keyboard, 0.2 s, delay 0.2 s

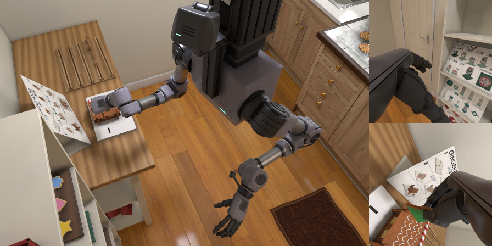R -422 1196 945, -23 80 55, -92 0 -39, 2, tips 15 38 124, 21 55 125, 5 55 125, -12 43 55, -28 40 51. L 116 1181 395, -67 72 -15, 6 26 97, 96, tips 15 12 123, 26 -105 124, 5 -106 125, -16 -106 122, -40 -102 103. Base. Camera 1425, -1 81 58, 100 1 0

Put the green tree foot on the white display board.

R> f35 x2
